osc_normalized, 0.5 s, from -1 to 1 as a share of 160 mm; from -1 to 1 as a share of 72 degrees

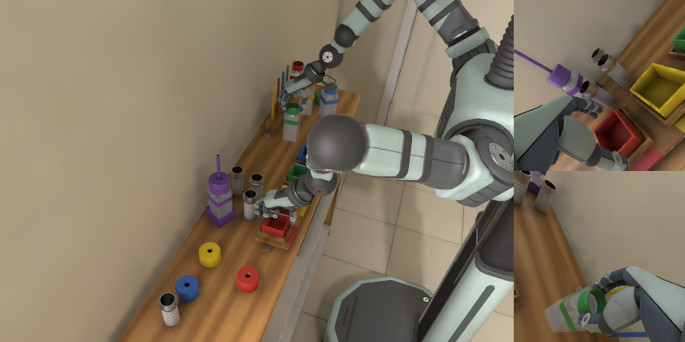R 536 -205 119, 0 0 -100, 94 34 0, 35, tips 13 14 104, 20 61 105, 5 62 105, -8 34 49. L 444 193 62, 0 0 -100, -100 -1 0, 72, tips 12 3 104, 20 -81 105, 5 -81 105, -8 -34 55. Base. Camera 245 875 875, 26 -69 -68, -93 -37 2

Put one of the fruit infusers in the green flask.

[-0.058, 0.155, 0.244, 0.001, 0.001, -0.004, 0.51, 0.000, 0.023, -0.009, -0.003, -0.015, -0.009, 0.002, -0.007, 0.000, 0.000, 0.009, -0.010, 0.187, -0.056, 0.361, 0.002, 0.002, -0.332, -0.31, 0.001, -0.055, 0.000, 0.000, 0.045, 0.001, 0.000, 0.054, 0.000, 0.000, 0.000, 0.000, 0.000, 0.000, 0.000]
